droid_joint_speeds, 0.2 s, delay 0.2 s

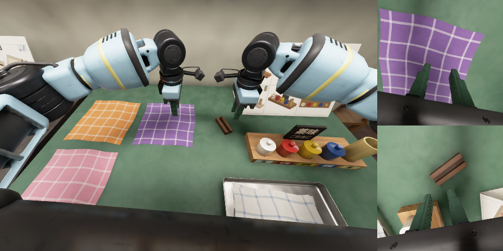R joints 119 31 -83 94 89 -97 -28, 541 -146 117, 0 -1 -100, 100 1 0, 26. L joints 118 21 -82 87 88 -98 -24, 545 79 116, -1 0 -100, -100 -1 1, 33. Torso joints 362. Base. Head 4 52. Camera 205 5 456, 61 4 -79, 7 -100 0

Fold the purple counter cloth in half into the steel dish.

[-0.01, -0.53, -0.03, -0.47, -0.07, 0.04, 0.06, 0.72, -0.01, 0.35, -0.04, 0.03, 0.00, 0.06, -0.32, 0.67, -0.005, 0.000, 0.000, 0.00, 0.00, 0.00]
